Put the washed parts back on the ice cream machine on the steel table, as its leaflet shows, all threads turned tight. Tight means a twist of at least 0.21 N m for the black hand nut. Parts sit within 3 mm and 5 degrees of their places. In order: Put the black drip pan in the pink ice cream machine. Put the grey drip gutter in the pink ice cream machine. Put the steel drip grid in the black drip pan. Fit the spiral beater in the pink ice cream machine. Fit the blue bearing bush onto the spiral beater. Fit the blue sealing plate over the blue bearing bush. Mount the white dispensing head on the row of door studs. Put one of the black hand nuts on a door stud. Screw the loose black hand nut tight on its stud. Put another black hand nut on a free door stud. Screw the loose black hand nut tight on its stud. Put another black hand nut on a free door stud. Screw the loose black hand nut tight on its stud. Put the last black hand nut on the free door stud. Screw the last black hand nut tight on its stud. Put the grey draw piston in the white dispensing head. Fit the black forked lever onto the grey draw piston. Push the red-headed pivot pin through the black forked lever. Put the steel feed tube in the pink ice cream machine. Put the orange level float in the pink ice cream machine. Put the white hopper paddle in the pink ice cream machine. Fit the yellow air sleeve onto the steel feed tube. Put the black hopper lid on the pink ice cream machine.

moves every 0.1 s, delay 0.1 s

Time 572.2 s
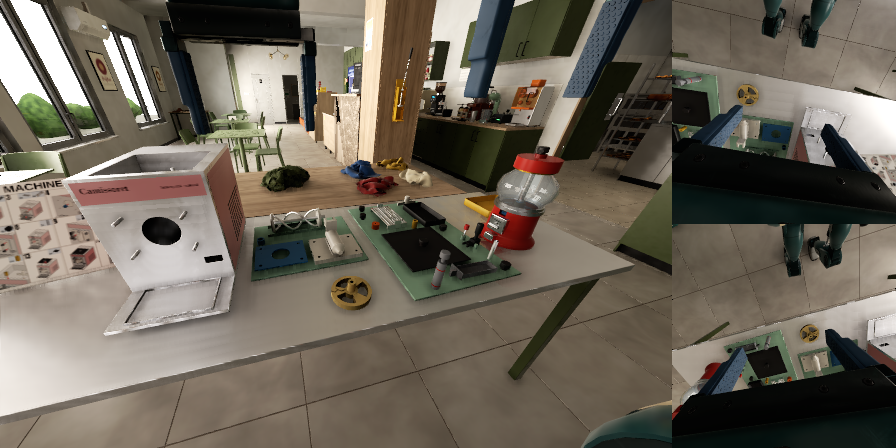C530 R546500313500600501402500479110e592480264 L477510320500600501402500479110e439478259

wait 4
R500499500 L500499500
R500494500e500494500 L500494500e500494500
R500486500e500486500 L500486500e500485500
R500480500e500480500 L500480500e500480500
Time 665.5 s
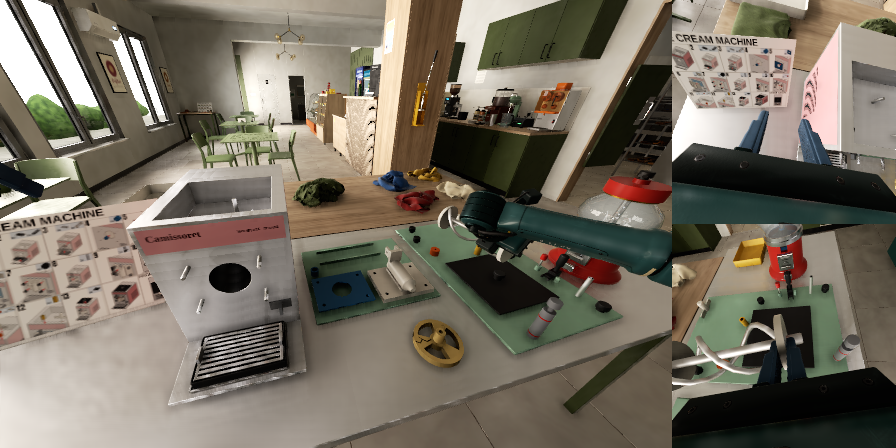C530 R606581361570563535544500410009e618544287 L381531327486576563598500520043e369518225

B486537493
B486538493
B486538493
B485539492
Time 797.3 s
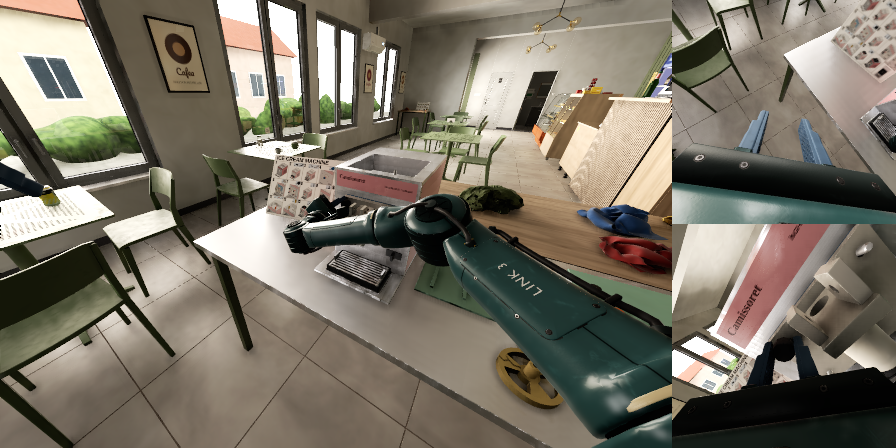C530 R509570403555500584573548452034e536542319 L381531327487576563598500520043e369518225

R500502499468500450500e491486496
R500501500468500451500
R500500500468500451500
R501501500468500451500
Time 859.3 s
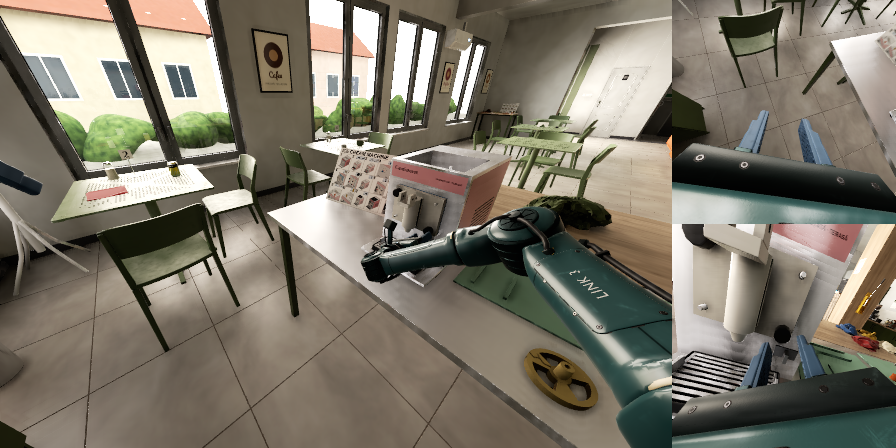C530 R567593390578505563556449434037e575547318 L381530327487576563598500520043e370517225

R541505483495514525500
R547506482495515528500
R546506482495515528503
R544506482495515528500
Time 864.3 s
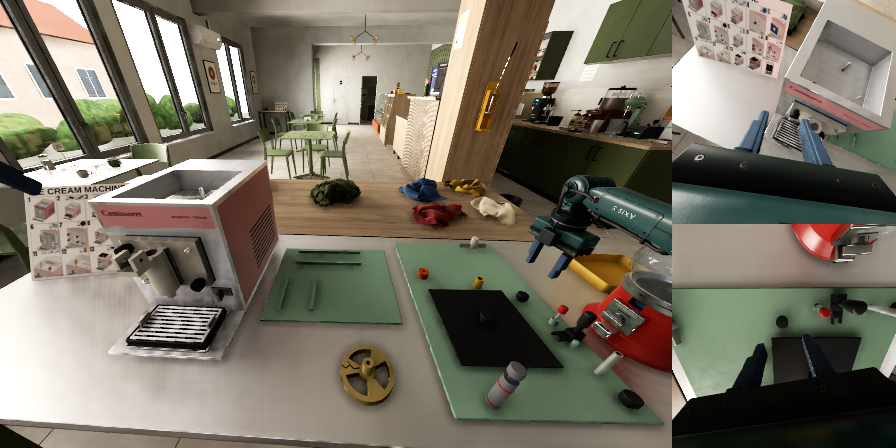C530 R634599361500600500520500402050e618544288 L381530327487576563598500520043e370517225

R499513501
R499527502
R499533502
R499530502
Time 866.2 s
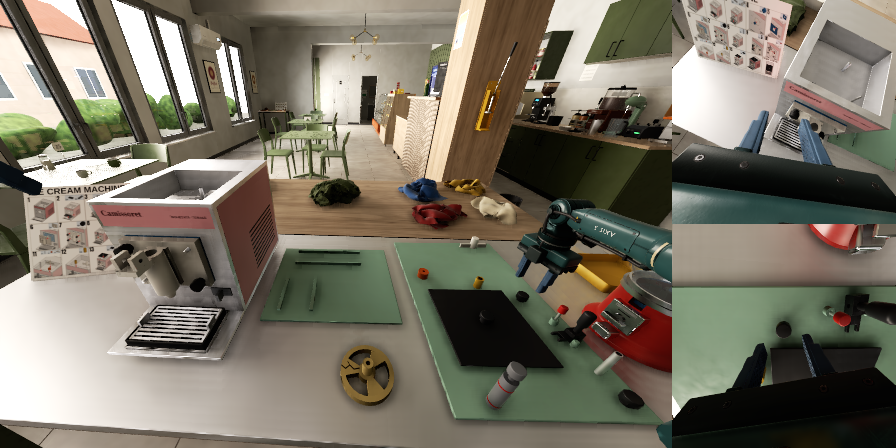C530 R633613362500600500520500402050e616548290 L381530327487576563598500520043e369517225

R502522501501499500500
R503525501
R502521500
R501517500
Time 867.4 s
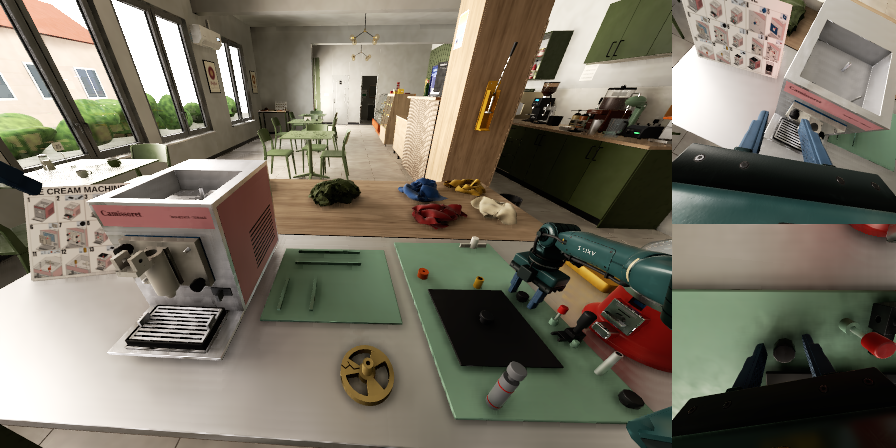C530 R634628362500600501521501402050e613554292 L381530327487576563598500520043e369517225

R500500500500500500460
R500500500500500500463
hold
hold
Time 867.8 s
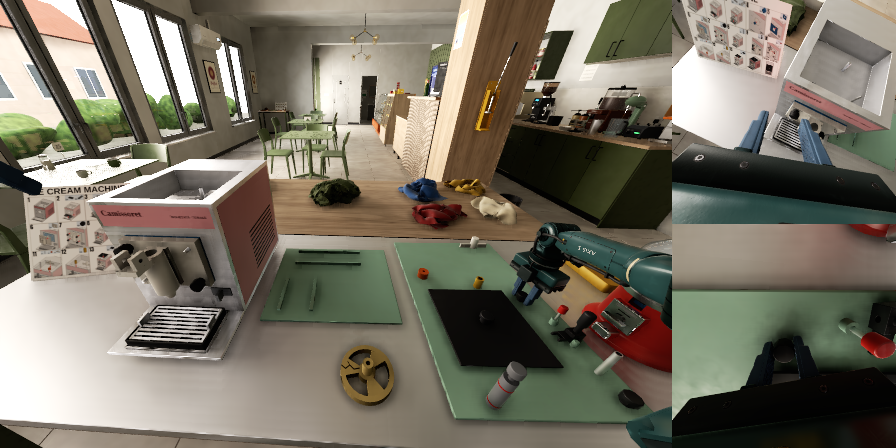C530 R634628362500600501521501402027e613554292 L381530327487576563598500520043e369517225

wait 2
R500489500
R500477500
R498474500
R492478501500499499500
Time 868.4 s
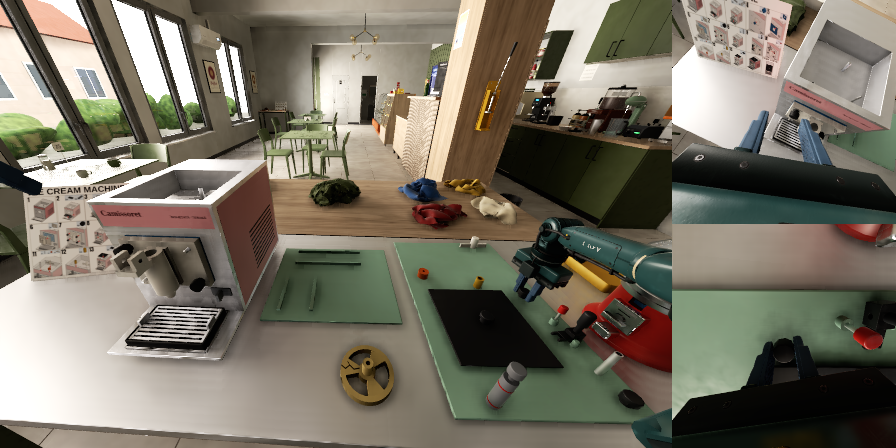C530 R634622362500600501521501402027e615551291 L381530327487576563598500520043e369517225

R474485503502497495500
R456490504504495490500
R448493504505494489500
R445495506506493489500
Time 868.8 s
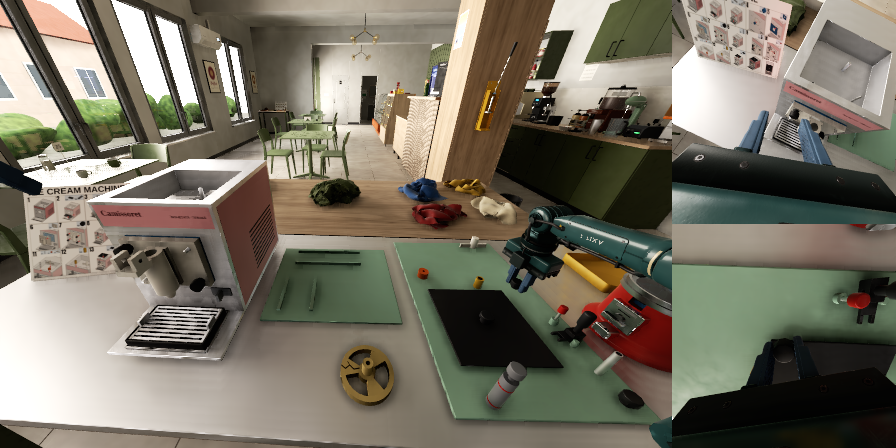C530 R620616364510599506526503403027e618548287 L381530327487576563598500520043e369517225

R445496506506493489500e494496509
R444495506506494488500e489495515
R445494506506494489500
R445494506505493489500
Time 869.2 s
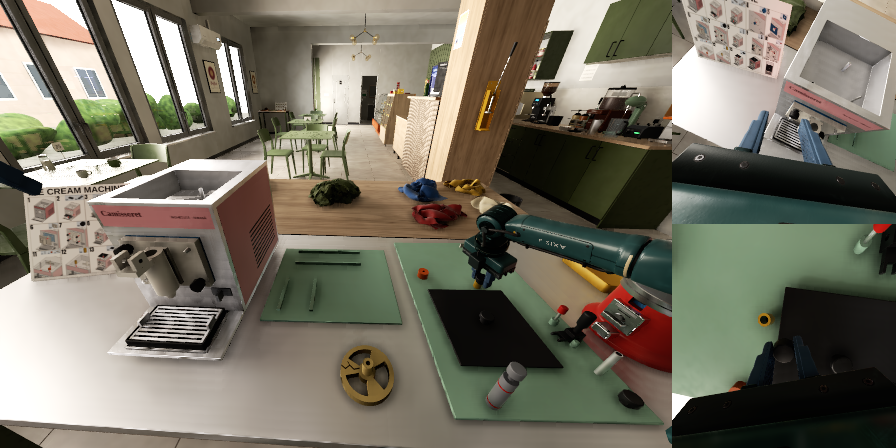C530 R596613366527595517536506407027e614547293 L381530327487576563598500520043e369517225

R445494506505493489500
R445494506506494488500
R445494505506494488500
R444494505506493488500e459498530
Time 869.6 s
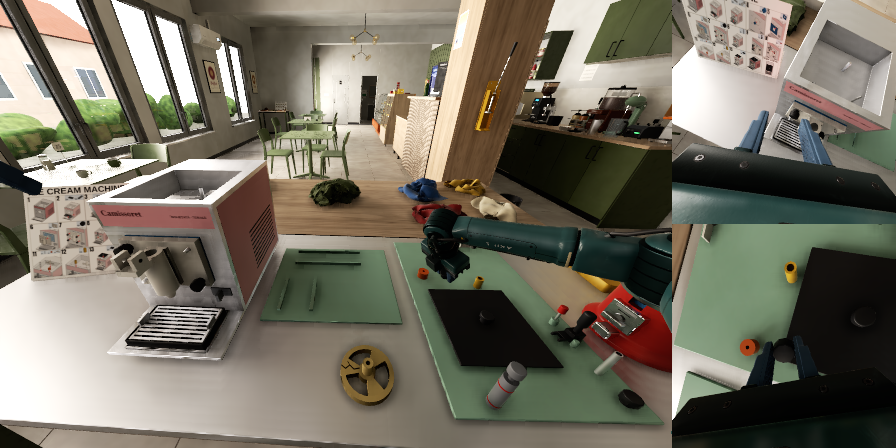C530 R572611369541587528546507412027e600548305 L381530327487576563598500520043e369517225

R445494506506493488500
R445493507506493489500
R445494506506494489500
R448494505505494489500
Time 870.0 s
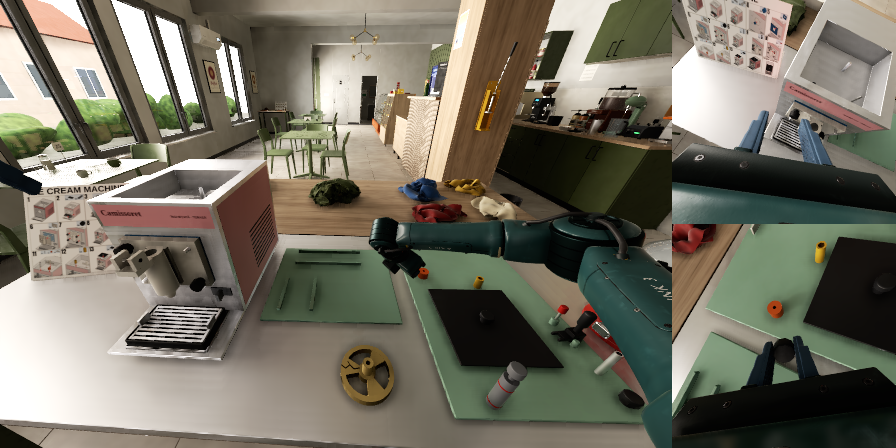C530 R547608372552576540556505417027e579548317 L381530327487576563598500520043e370517225

R467496503503496493500
hold
R501500500
hold
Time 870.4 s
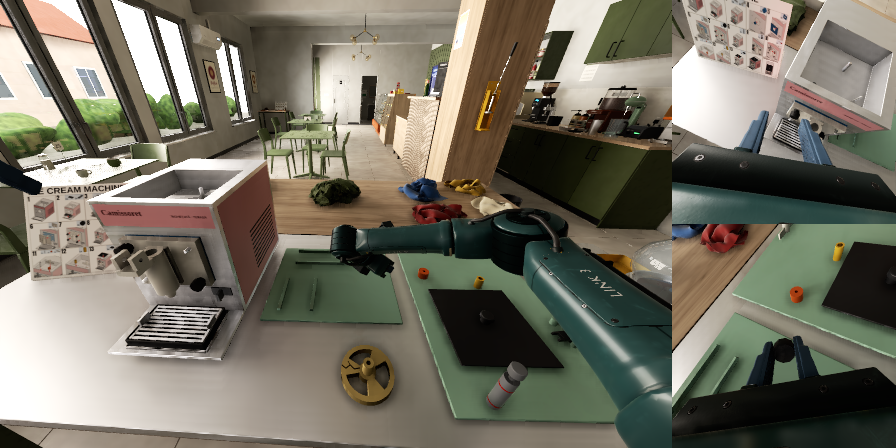C530 R536606373556569545560503420027e571548319 L381530327487576563598500520043e370517225

B499500501
B495503508
R500500500 B487507520
B478511534
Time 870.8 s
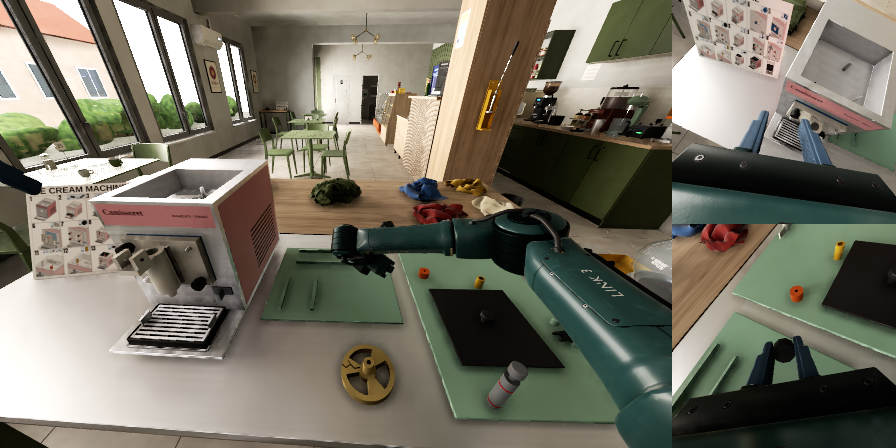C530 R536607373556570545560503420027e569548318 L381530327486577563598501520043e369517222

B470515547
B463519558
B458521566
B455521570
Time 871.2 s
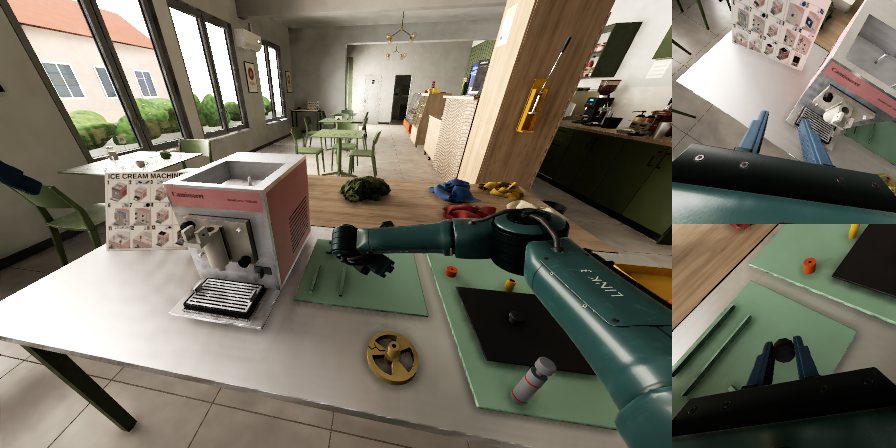C530 R536606373556569545560503420027e567548318 L381530327487577563598500520043e369517218

B454521572
B454521571
B457520566
B462518560
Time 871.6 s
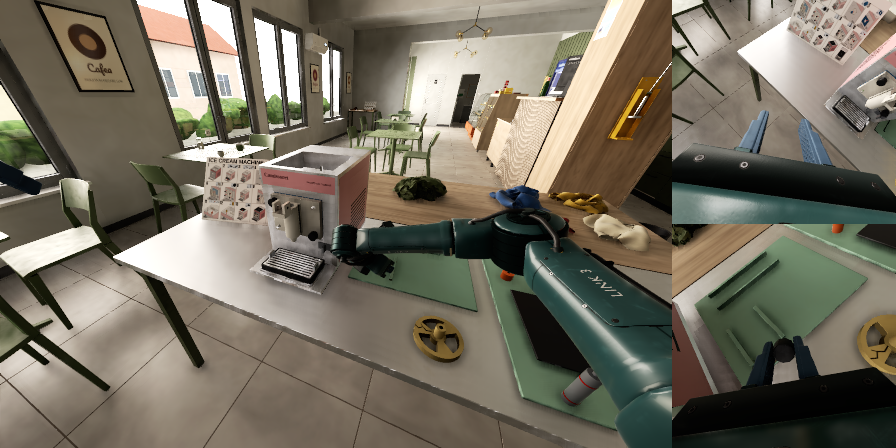C530 R536606373557569545560503420027e571548319 L381530327487576563598500520043e370517225

B468516551
B476512538
B485508525
B494503511
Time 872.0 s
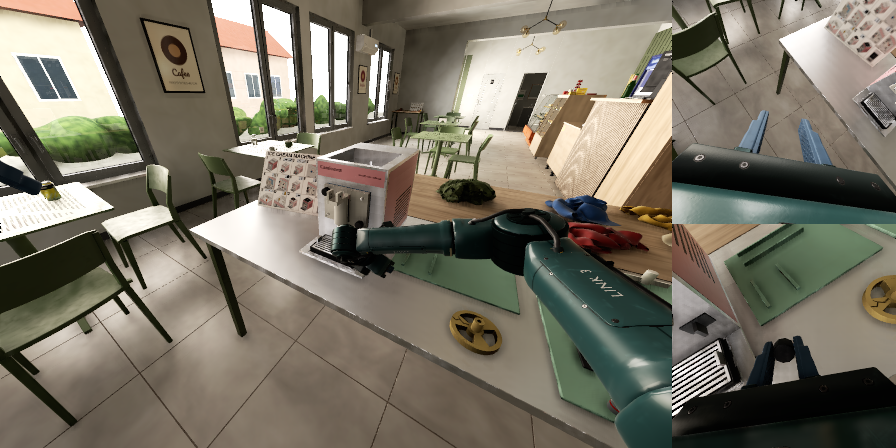C530 R536606373556569545560503420027e571548319 L381530327487576563598500520043e370517225

hold
hold
hold
hold
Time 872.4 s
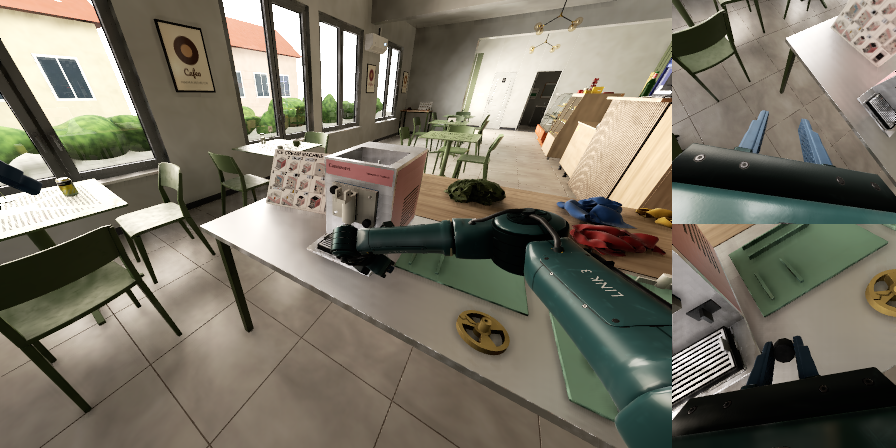C530 R536606373556569545560503420027e571548319 L381530327487576563598500520043e369517225

hold
hold
R490482511505494490500
R480464521510489479500e465480506 Le500500500
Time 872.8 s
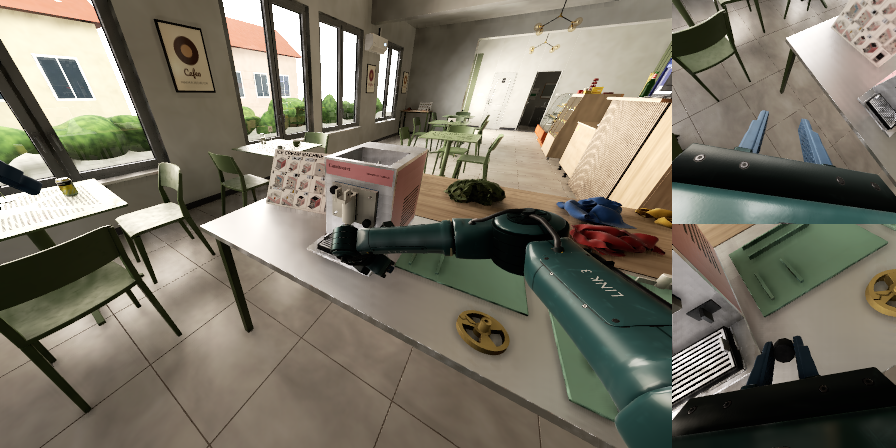C530 R536606374557568546561503421027e568547319 L381530327487576563598500520043e369517225

R475456524513487475500e456473505
R475457524513487476500
R475457524513486476500
R475459523512487476500
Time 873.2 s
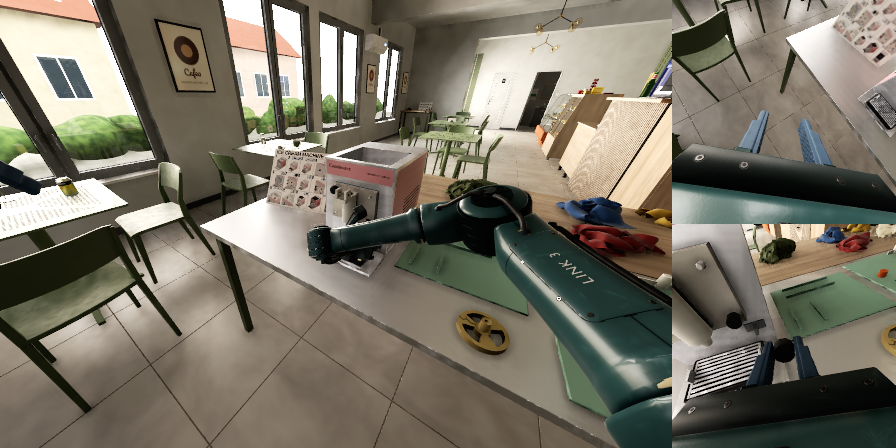C530 R524585385565530570575489435027e551538320 L381530327487576563598500520043e370517225

R479464523511488479500
R485470523509490483500
R495478524506493488500
R503487524504496492500
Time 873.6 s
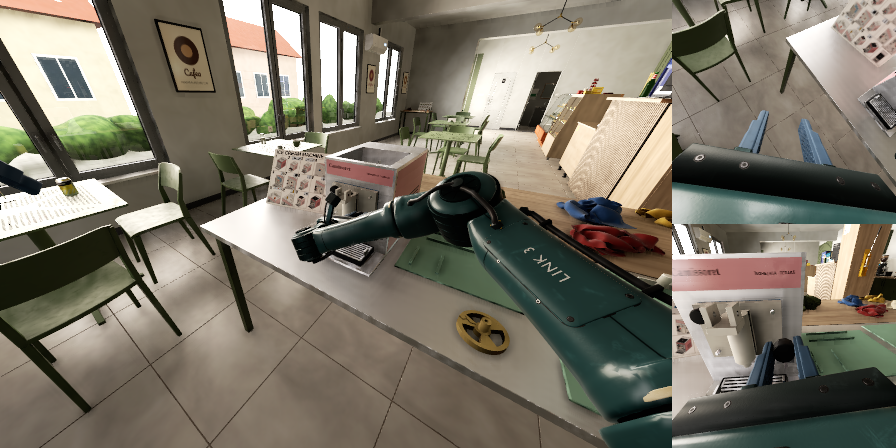C530 R517572395559505581579477444027e544535319 L381530327487576563598500520043e370517225

R510494524
R513499523
R510501514500499500500
hold
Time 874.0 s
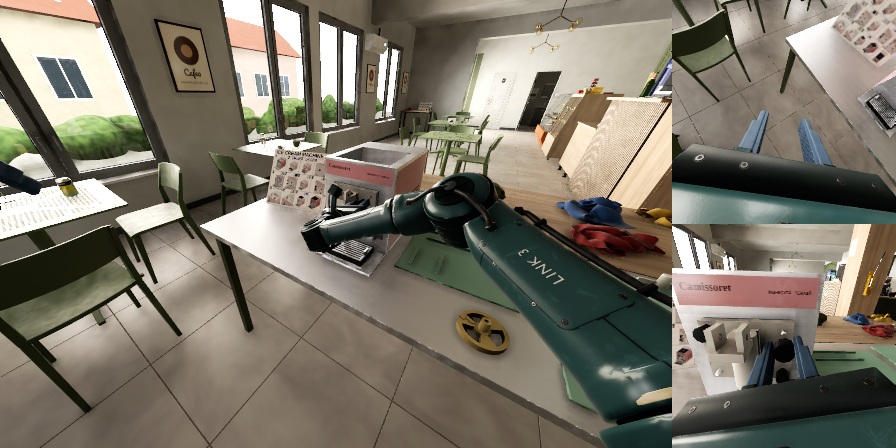C530 R522570405557500582579474445027e544536320 L381530327487576563598500520043e369517225

hold
R500499500
hold
hold
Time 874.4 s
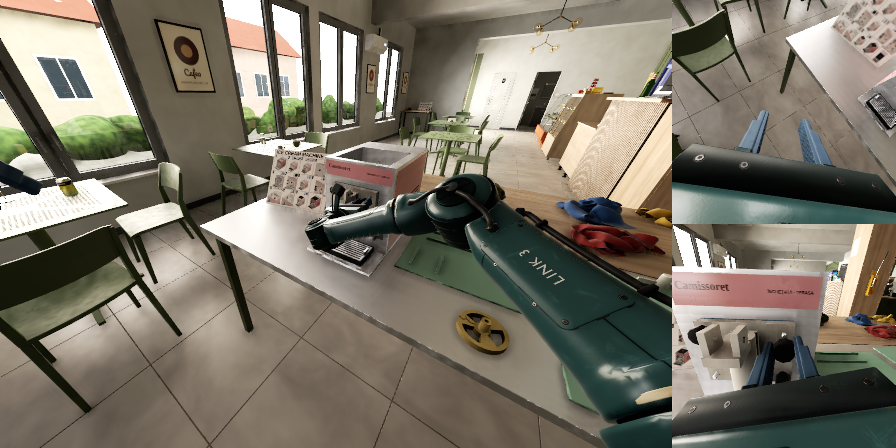C530 R522570405556500583580475445027e545536320 L381530327487576563598500520043e370517225

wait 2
R501500501
R502500503
R503500504
R503500504
R503500505
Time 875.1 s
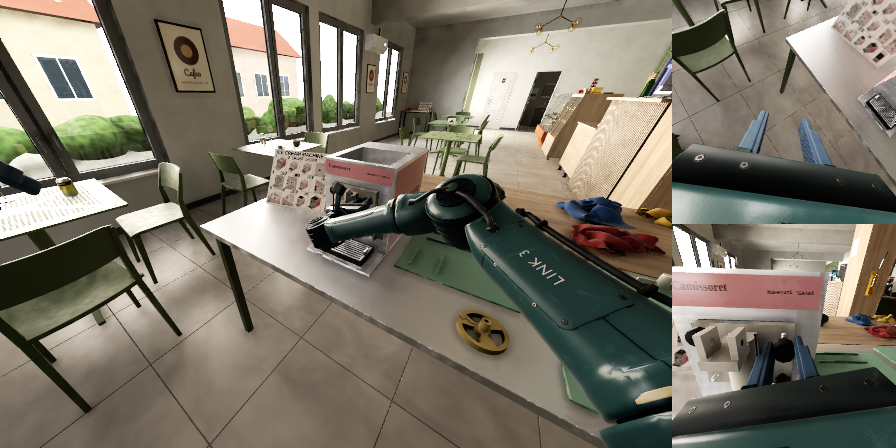C530 R523570406556500583580475445027e545536320 L381530327487576563598500520043e370517225

R503500505
R503500504
R503500504499501500500
R503500505
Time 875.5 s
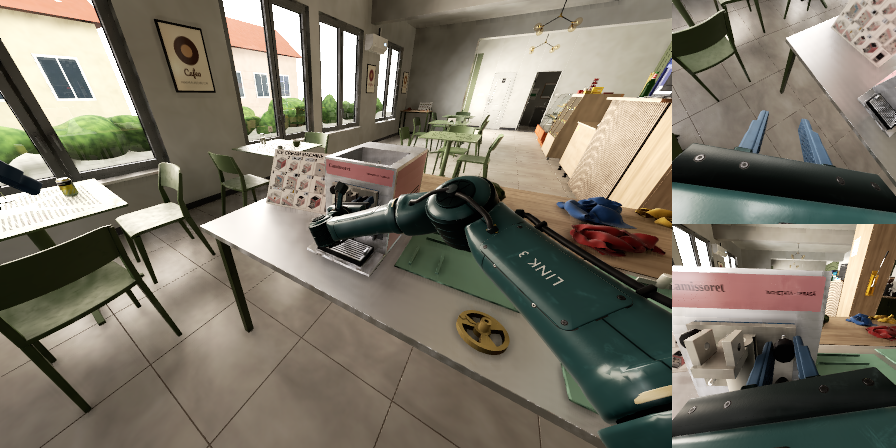C530 R525570408557500582579474445027e545537320 L381530327487576563598500520043e369517225

R502500505500500500500
R502501504
R503500504
R503500505
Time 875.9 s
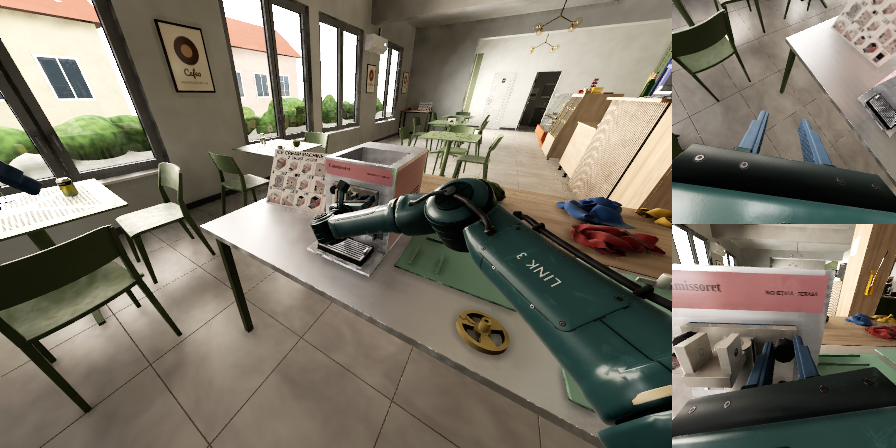C530 R525570410557500582579474445027e545538320 L381530327487576563598500520043e370517225

R503500505
R502500503
hold
R501501502
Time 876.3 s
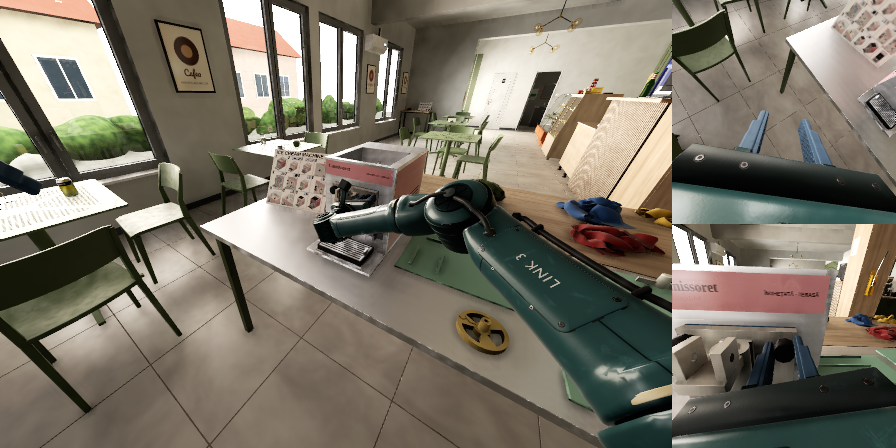C530 R526569412557500582579474445027e545538320 L381530327487576563598500520043e370517225

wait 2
R500500501
R500500500502500503500
R500500500512500517500
R500500500522500533500
R499500500527499540500
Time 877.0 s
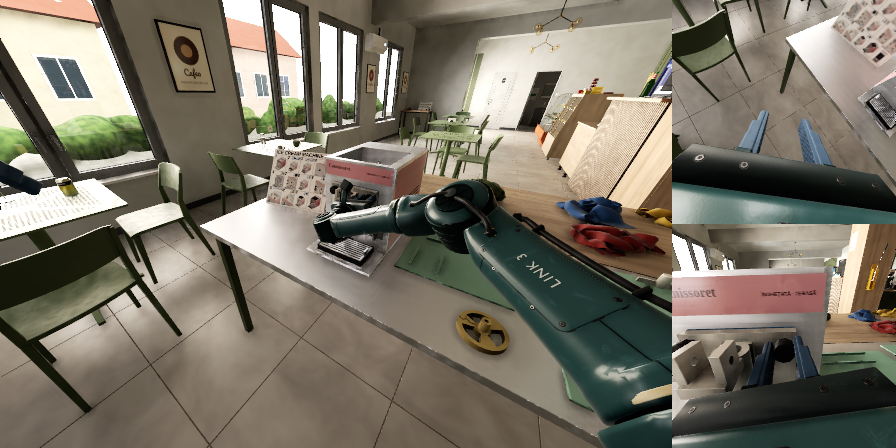C530 R526569411557500582582496443027e546540320 L381530327487576563598500520043e370517225

R499500500527499540500
R499500500527500540500e505507500
R499500500526500537500
R499500500516499523500
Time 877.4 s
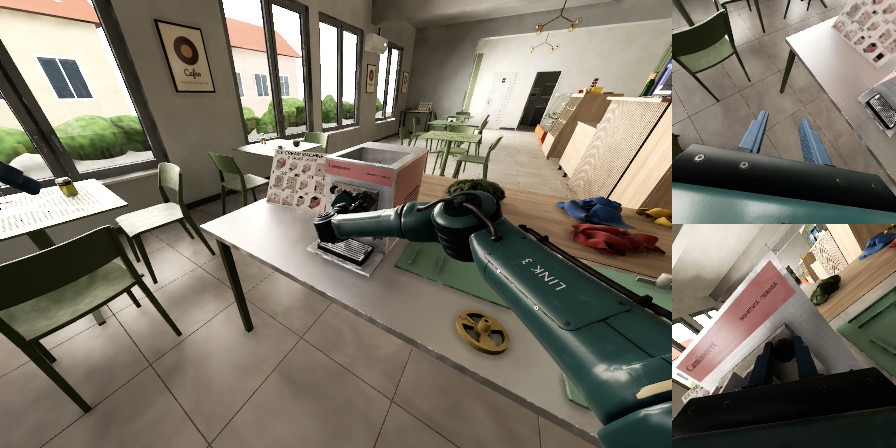C530 R527570411557500582563564456027e548544321 L381530327487576563598500520043e369517225

hold
R499500500501500501500
hold
hold
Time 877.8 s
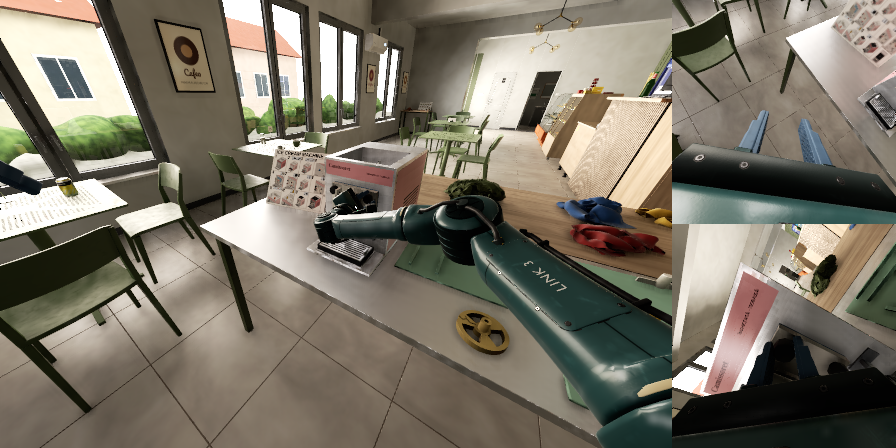C530 R527570411557500582553576463027e549544321 L381530327487576563598500520043e369517225

R498500500486499479510
R498500500472499459507
R500500500467500452500
R501500500467500451500
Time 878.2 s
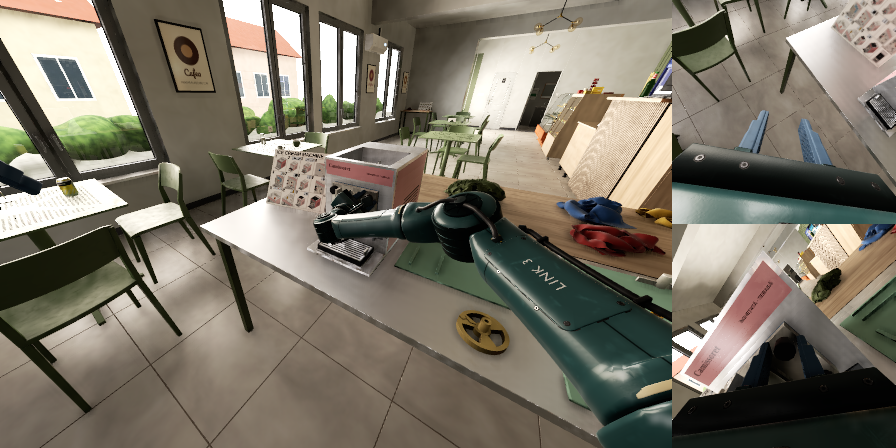C530 R526570411556500583576538448034e547541320 L381530327487576563598500520043e370517225

R501500500467500451500
R500500500467500451500
R500499500467500451500
R501500500467501452500
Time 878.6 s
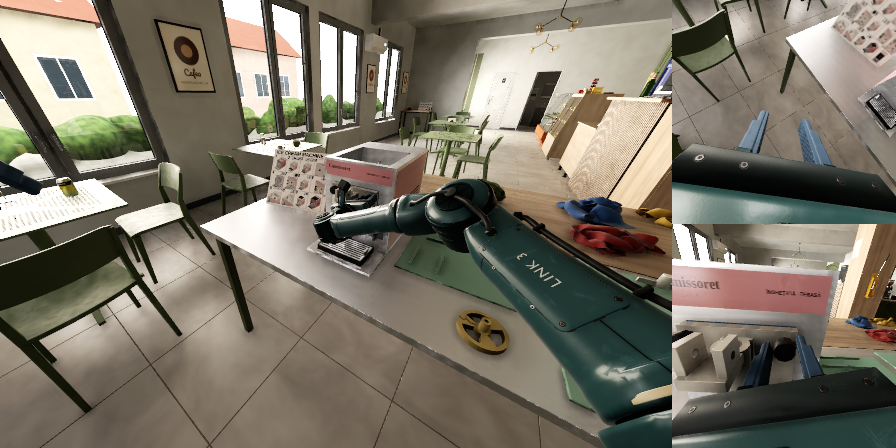C530 R526570411557500582572451451034e544536320 L381530327487576563598500520043e370517225

R500500500467501452500
R500500500467500452500e496496499
R500500500467500452500e502501500
R501500500466500451500e502502501
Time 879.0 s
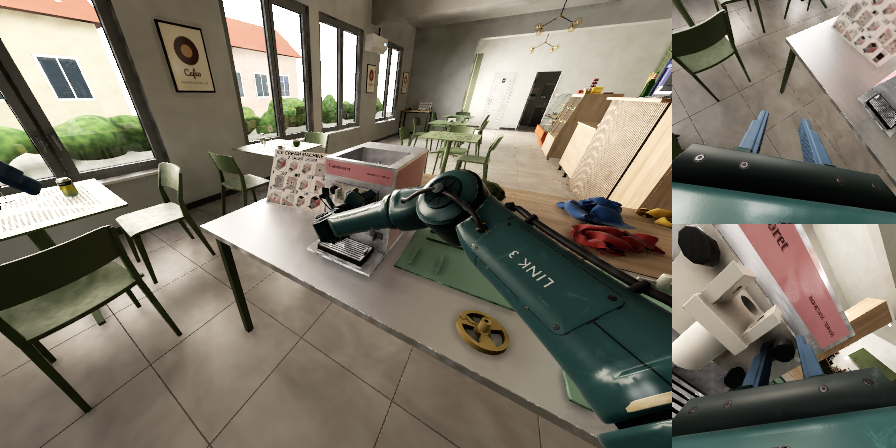C530 R526570411557500582515402490034e541535319 L381530327487576563598500520043e370517225

R501500500466500451500
R500499500467500452500e499499500
R499500500467500452500e501502500
R501501500466500451500e501502501
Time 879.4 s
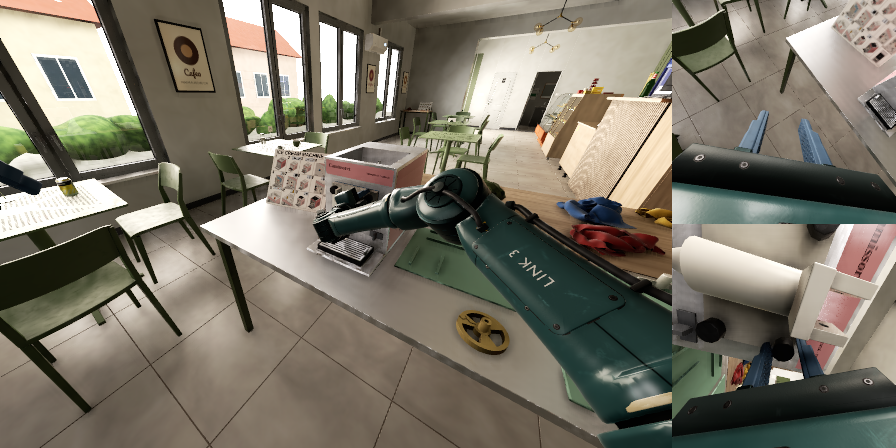C530 R526570411557500582446425538034e541535319 L381530327487576563598500520043e370517225

R500500500467500451500e500501500
R500499500467500452500e500500500
R500500500467500452500e498499500
R500499500467500452500e500501501
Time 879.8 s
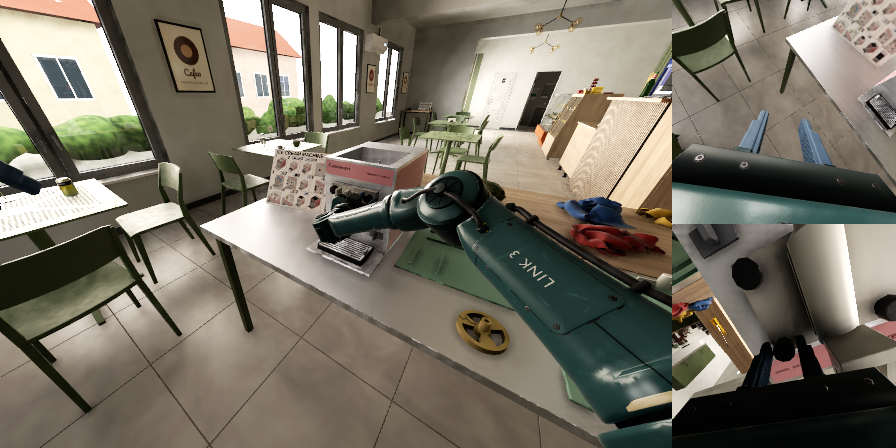C530 R526569411557500582419515557034e541535319 L381530327487576563598500520043e370517225

R500500500467500451500
R501500500467500451500e500501501
R499500500467500451500e501501500
R500501500471500458466e501500500
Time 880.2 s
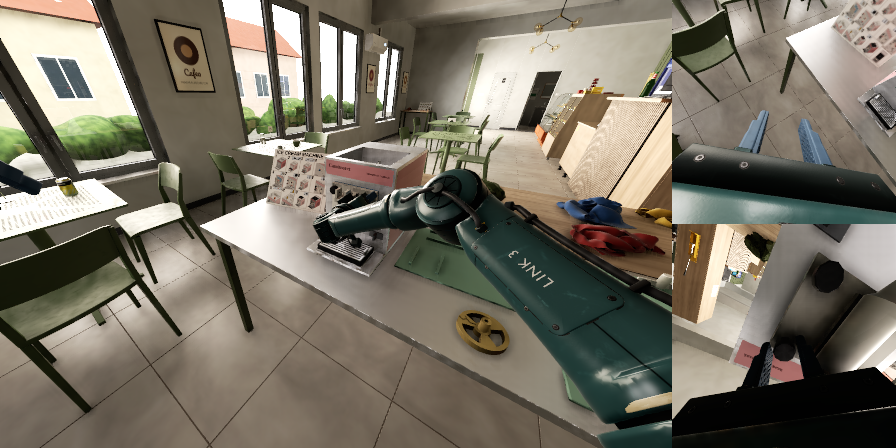C530 R526570411557499582459586529034e541535319 L381530327487576563598500520043e370517225

R499500500495500492500
R500499500520500529500
R500499500531500546500
R500500500533500549500
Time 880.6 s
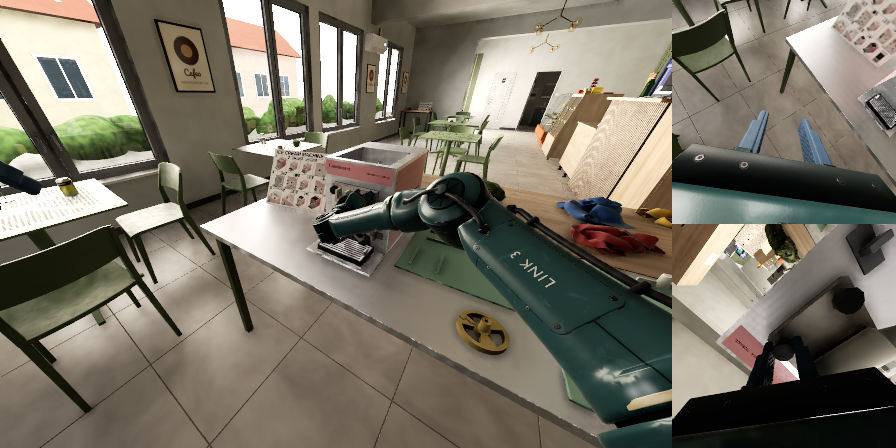C530 R526570411557500582440569542026e543537320 L381530327487576563598500520043e369517225

R500500500533500548500
R500500500533500549500
R500500500533500548500
R500500500533500548500e501504501
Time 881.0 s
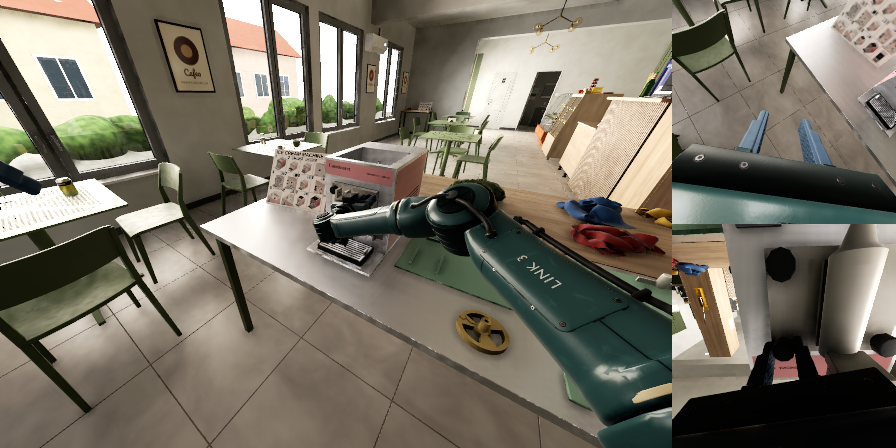C530 R526570411557500582418497557026e547541320 L381530327487576563598500520043e369517225

R500500500533500548500e499499500
R500500500533500548500e500499500
R500500500533500548500e498497500
R499500500533500548500
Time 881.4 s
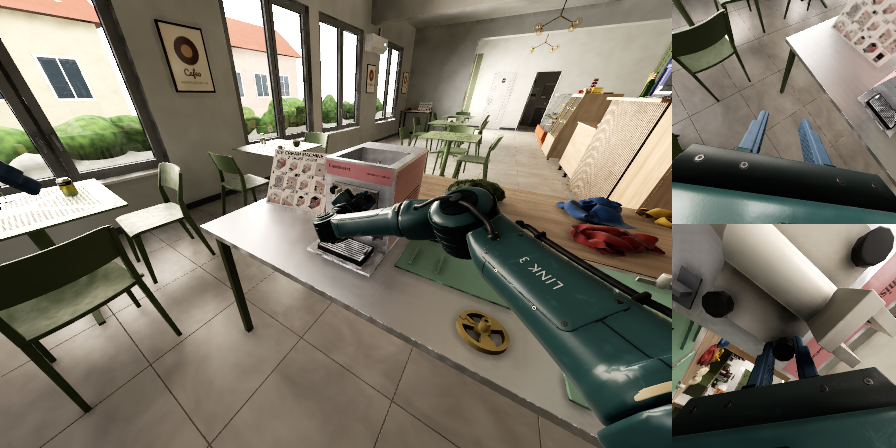C530 R527570411557500582450421536026e546541320 L381530327487576563598500520043e369517225

R499500501534500549500e502502499
R499500501534500549500e498500500
R499499501533500548500e500500500
R499499501533500547500e500501500
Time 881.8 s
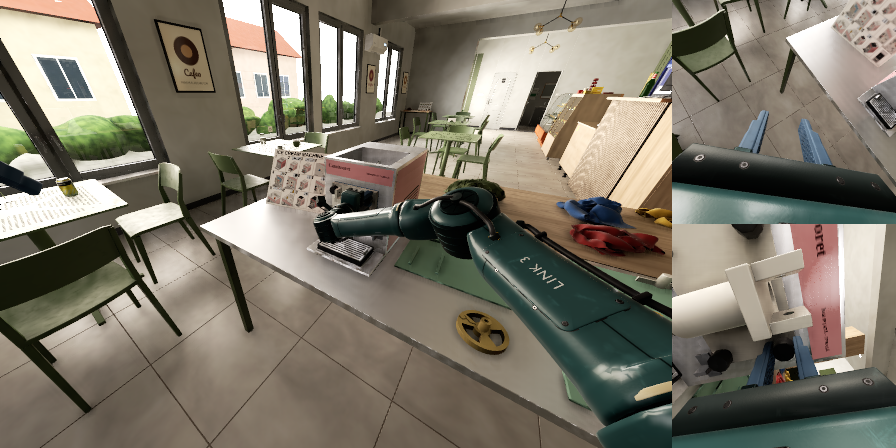C530 R527570411557501582520403487026e547541321 L381530327487576563598500520043e369517225

R499499501533500548500e500500500
R500499501534500549500e500499500
R500499501534500548500e498498500
R500499501534501548500e496500500
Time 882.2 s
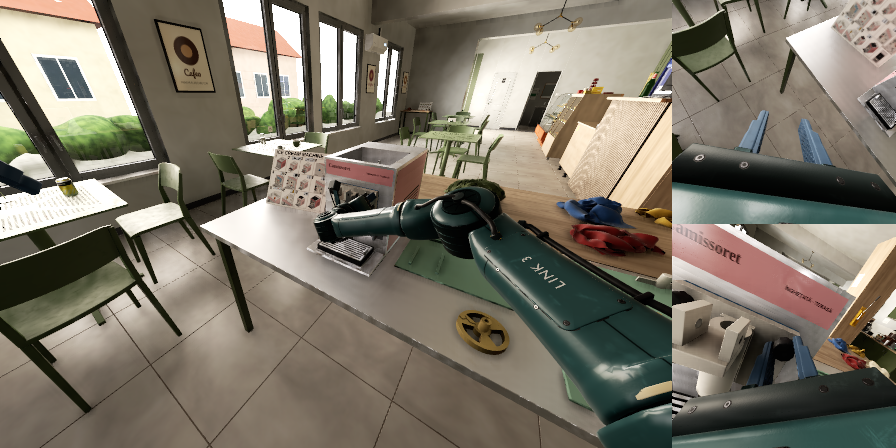C530 R527570411556501583575457449026e547541320 L381530327487576563598500520043e369517225

R499499500534501548500
R500499500534501549500e500503500
R500499500533500549500
R500499500531500545500
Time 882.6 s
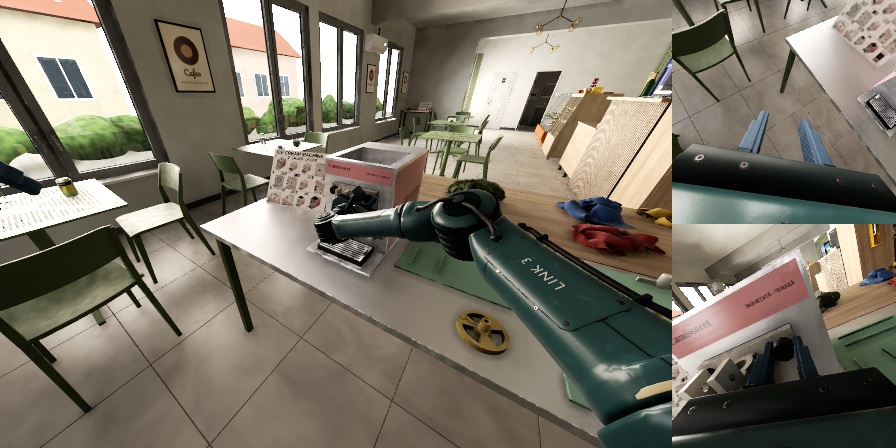C530 R527570411556500583574543449026e548543320 L381530327487576563598500520043e369517225

R500499500519501528500
hold
R500499500501500501500
hold
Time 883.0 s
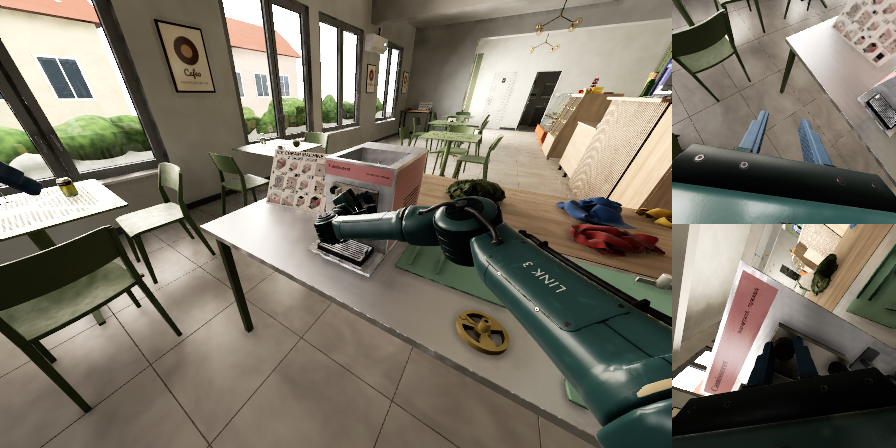C530 R527570411557500582554576463026e549545321 L381530327487576563598500520043e369517225

R500499500498500497510
R500499500486500479508
R500500500474500461500
R500501500468500453500e489485499
